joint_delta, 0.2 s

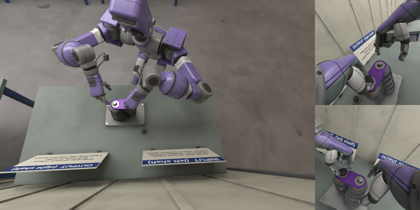R joints 126 33 -54 110 -100 91 -124, 499 -14 243, -9 24 -97, 92 38 0, 43, tips 15 7 125, 15 87 126, 6 43 74, -10 40 66. L joints 126 51 -58 122 82 -86 62, 485 92 215, -5 -26 -96, -97 23 -1, 10, tips 17 -30 124, 15 -65 124, 7 -45 63, -10 -43 56. Torso joints 277. Base. Camera 711 290 944, -35 -8 -93, -36 93 6

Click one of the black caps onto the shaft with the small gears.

R501500500500500500500499t500500500i500500500m500500500r500500499 L505494500495503493501490t504459479i508540478m500500500r500500500 B500500500
